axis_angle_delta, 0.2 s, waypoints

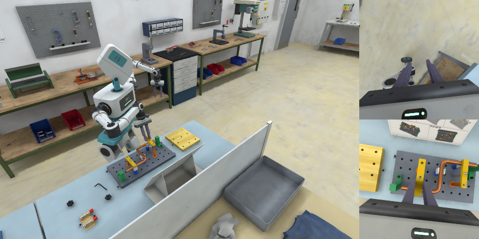R 387 -167 156, 29 -19 -94, -52 -86 1, 24. L 202 471 183, 0 0 -100, 98 17 0, 50. Base. Camera 1021 -1233 1147, -27 78 -56, 95 32 -2

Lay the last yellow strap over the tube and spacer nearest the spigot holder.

right position: 0.0 0.4 -1.0; rotation: 0.98 -0.16 0.13 0.6; gripper: 0.0
left position: 0.0 -0.1 0.0
base: 0.0 0.0 0.0
